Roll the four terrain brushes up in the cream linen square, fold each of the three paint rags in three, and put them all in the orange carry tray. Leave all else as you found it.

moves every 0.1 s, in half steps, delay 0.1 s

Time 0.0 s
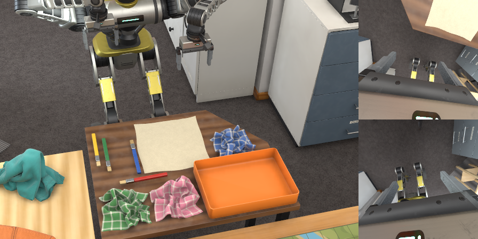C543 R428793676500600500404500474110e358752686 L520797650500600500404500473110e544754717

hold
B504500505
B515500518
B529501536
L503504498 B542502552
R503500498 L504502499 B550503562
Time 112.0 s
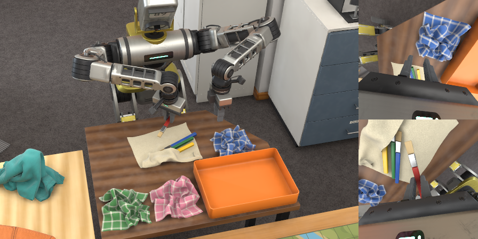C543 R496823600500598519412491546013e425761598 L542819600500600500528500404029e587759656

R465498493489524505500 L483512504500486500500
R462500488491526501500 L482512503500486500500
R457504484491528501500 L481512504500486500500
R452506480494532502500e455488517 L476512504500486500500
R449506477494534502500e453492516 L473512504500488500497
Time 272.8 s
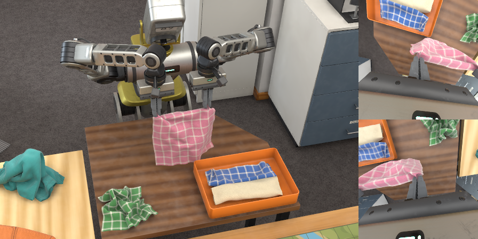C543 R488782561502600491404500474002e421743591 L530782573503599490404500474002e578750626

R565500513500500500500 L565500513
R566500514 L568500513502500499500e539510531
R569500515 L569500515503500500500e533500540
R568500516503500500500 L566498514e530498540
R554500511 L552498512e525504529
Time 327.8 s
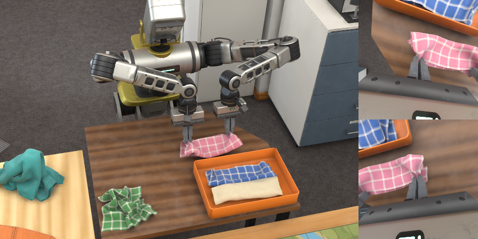C543 R514829578504598480402500478003e444750583 L553829590505598480404500473004e607772645

R504480495500496500500 L507480493
R508466490500496500500 L512466489
R511456485500494500500 L517456483500502500500
R515452480e501490509 L521452478e493482505
R518452477 L523452474
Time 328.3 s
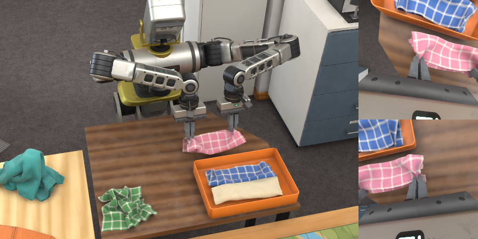C543 R516821575505598480403500474003e443749584 L556821587505598480404499474004e607771646

R522452475500498500500 L526450472499500498500
R525450470 L529450468499502498500
R529452465497500500500 L532450463496502498500
R531454461494502499500 L536454460496502498500
R533466457494502499500 L538466456496502498500
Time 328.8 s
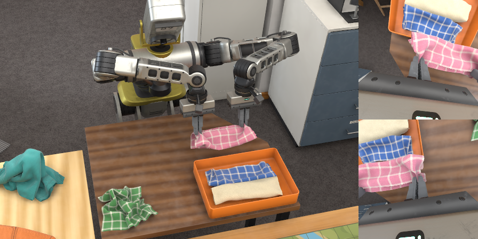C543 R522808567505598479403500474003e447748585 L563808578505598479403500475004e605767645

R535480453493502497500 L539480451493502497500
R539492444489502498500 L542492441490500497500e495498489
R540498438486502498500 L544498437488500496500
R537500435485502496500 L540500435485500496500
R534504434485500496500 L536504436485500496500
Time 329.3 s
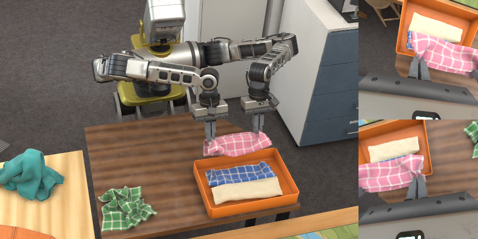C543 R533804553507596471403500476003e458752586 L574804563507596471403500476004e603767642

R531512432483500497500 L532510434484500494500
R528522432483502497500e536526502 L531520432484502494500
R523530439485502496500 L528530439485500496500
R519536450488500496500 L522538451488500496500
R510538473 L512540472
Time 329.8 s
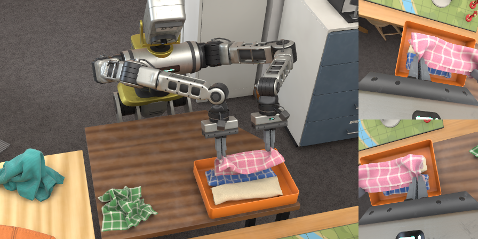C543 R540809537510591459403500477003e467759586 L582809546510591459403500477004e602770636

R503538493 L504540495
R496540512504500502500 L499538513506500501500e505508504
R494542519510500503500 L496542522511500502500e505508504
R492542523514500502500 L494540526512500504500e505506504
R491538526514500502500 L492538527512500504500
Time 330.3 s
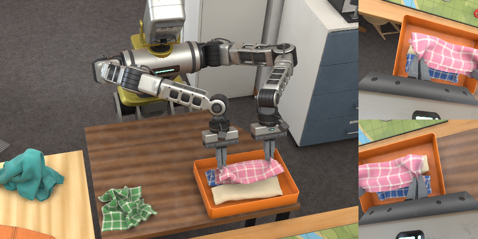C543 R541819537509592462403500476003e469763583 L582820547509592462403500477004e603774635

R491532529514500502500 L495532528514500502500
R492530530515500504500 L495532531517498503500
R494530529516500506500 L494530529517498503500
R494528529516500506500 L494528529517500503500
R491528529518500505500 L494528529518500505500
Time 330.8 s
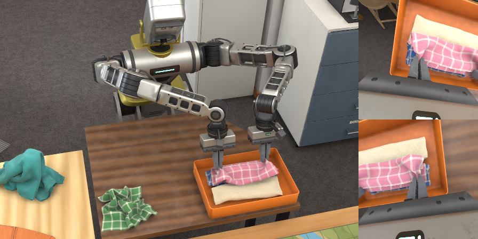C543 R539828545506597475403500476003e467766581 L580828554506597475403500477004e604776636

R491528529520500503500 L495528528520500503500
R492528523518500505500 L494528523520500503500
R495528518515500504500 L497528520515500504500
R499526513511500505500 L496526512510500503500
R500522507 L496524508506500501500
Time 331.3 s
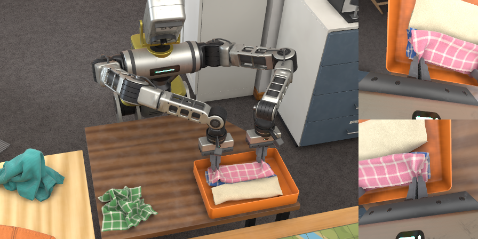C543 R537836551503599490403500477003e468771579 L579836561502599490403499477004e603778634

R501518504503500500500 L495518503
R502512503 L496510501502500499500
hold
L500502500
hold
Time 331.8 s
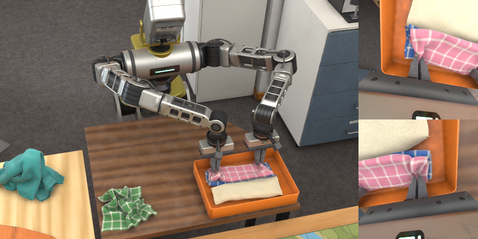C543 R537839552502600492403500477003e469774579 L578839562502600492403500477004e603780633

hold
R501506502 L499504498
R503508500 L497506500
R503510500 L497508500
R503510500 L497508500
hold
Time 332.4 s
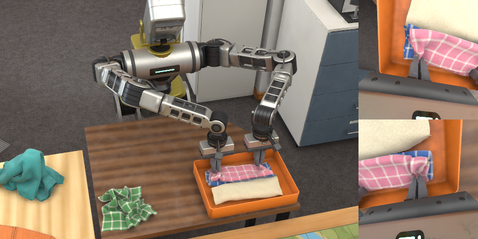C543 R538840552502600492403500477003e469774579 L577840561502600492403500477004e603780633

L500504500
R500508500 L500504500
hold
R500508500500500500510 L500504500501500502510
R497506500500500500507 L503504500501500502507
R493504497501500502507 L506506501500500500508
R490502497 L508502501
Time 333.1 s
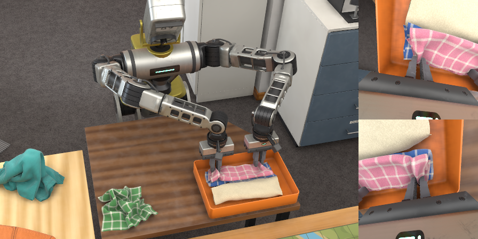C543 R538840552502600491403500477010e469774579 L578841562502600492403500477012e603780633

R490502497500500500508 L510502503500500500508
R490502497 L511502502
R490502497500500500507 L510502500500500500507
R490502497 L511502502
R492500496500500500508 L510502503502500499507
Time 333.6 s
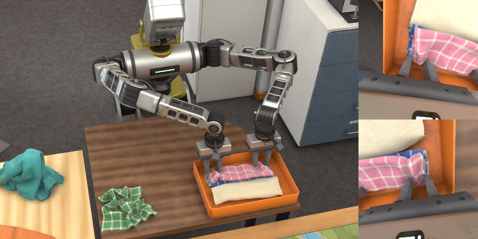C543 R535840552502600492403500477032e467774578 L580841562502600491403500477033e604781634

R492502496 L508502501
R492500499 L508502501
R494500499500500500497 L506502501500500500500
hold
hold
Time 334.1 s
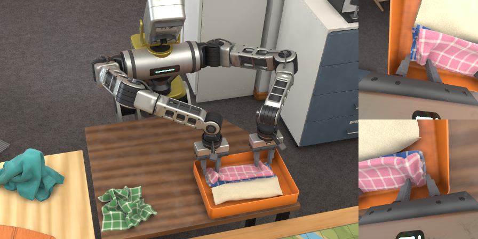C543 R534840551502600491403500477038e465773577 L582841562502600492403500477040e605781635

R500502500501500502500
hold
hold
R499502498500500500503
hold
R500500500
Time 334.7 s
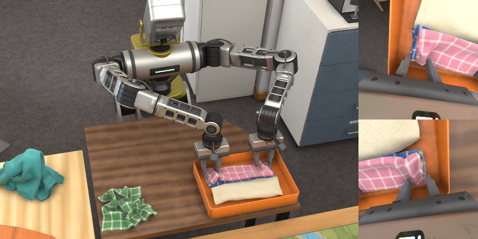C543 R534840551502600492403500477041e465773577 L582841562502600492403500477040e605781635

R500494500 L500494500
R500484500 L500484500503500500500
R502468499 L502466499
R500454497e498476511 L500452497
R497442495e496470512 L497440495502500499500e488470496
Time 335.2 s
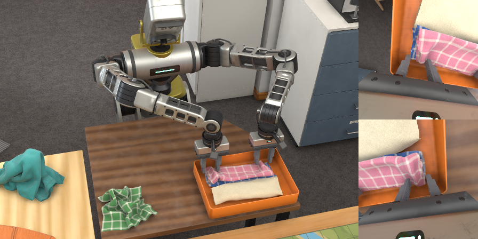C543 R533837551502600492403500477041e465772577 L582837562502600493403500477040e604780635

R491436491499500498497 L490434492502500499497
R477428482496500498500 L476428483
R466426473494498499500 L464426476
R466438473494498499500 L465438478
R475458481494500499500 L474458484500498500500
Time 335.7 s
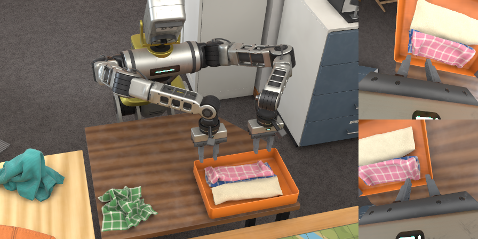C543 R529819547503599489403500476038e460763579 L577819559502600494403501477037e599772631

R487478492 L487480492
hold
L502500499
hold
R497500500 L497500500
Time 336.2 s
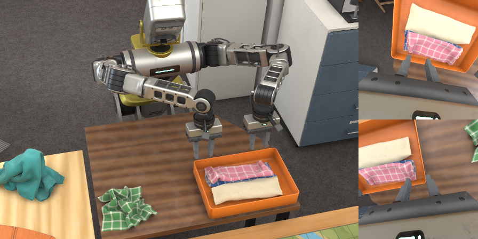C543 R526813545503599487403500476038e457761580 L574813557502600494403501476037e596769628

R482500495 L484500499500500503500
R461496493500500500497 L467500494498502504500
R431492492503500500500 L440500491498502504500
R408488491e415480494 L419500489497500507500e474490477
R397488489504500502500e408482498 L409500488497500510500e470488475
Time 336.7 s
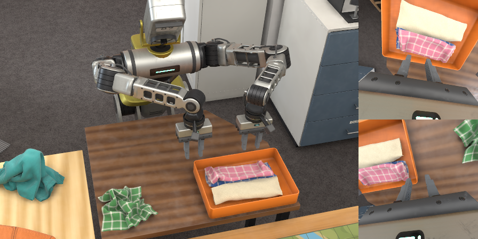C543 R515812543503599488403500476035e449759578 L564813555499600492403497477037e594769626

R400488490504500502500e411490502 L410500487496500508500
R403490490504500502500e415496504 L411500484496500508500
R404490489504500502500e420500508 L411500484497500510497
R408492491504500502500e425502511 L412500483497502510500
R411494492504500502500e429506513 L414500482496502508500
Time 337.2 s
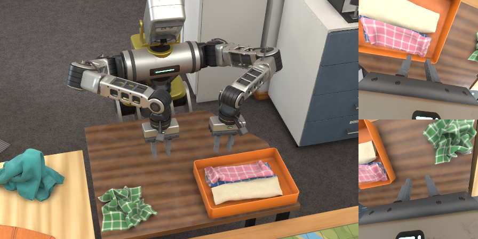C543 R488809540502600491403500476035e425757579 L540813551491599489403489477034e585767618

R412494493e433508516 L414500482496500508500
R415496494503500500500e437508518 L413500481496500508500
R417498493504500502500 L412502479496500508500
R417498493504500502500 L410506476494500509500
R413500495504500502500 L404512475495500511500
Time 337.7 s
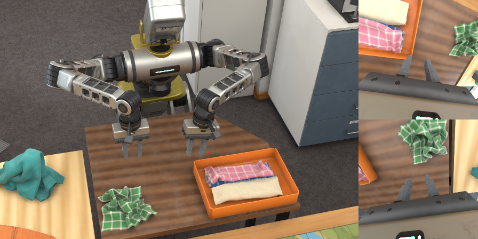C543 R465808538501600494403500476035e407759583 L516814546484598486404481478034e572767610

R412500496504498502500 L398518474495500511500
R413500495504498502500 L397524472494500509500
R416500495506498501500e456516524 L397528472494500509500
R419500496504498502500e460514523 L403530473495500511500
R424500497504498502500e464514523 L410532476495498511497
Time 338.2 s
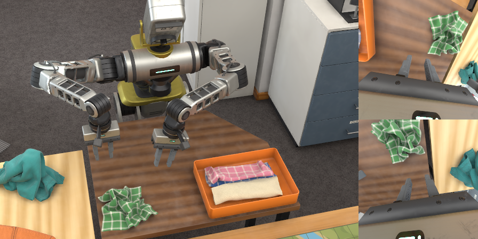C543 R441808537501600498403500474035e392764589 L488820538476595482406472479034e553772602

R434500497 L421534478494498509500
R446500499503498500500 L431534482496500508500
R458500500 L451532486
R471498501 L466530490498500504500
R481500501 L481530494498500504500
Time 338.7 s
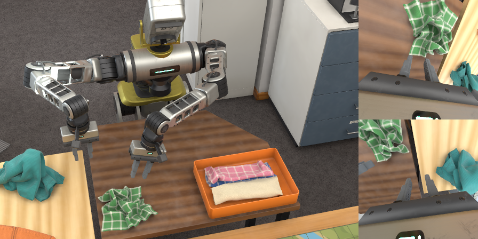C543 R426808537500600500404500473035e385768593 L470828534470593479408465480031e537780598

R487500502 L489528495
R491502501 L492528496
R491504501 L494528495498500501500
R493506500 L497530495
R496504501 L498530494
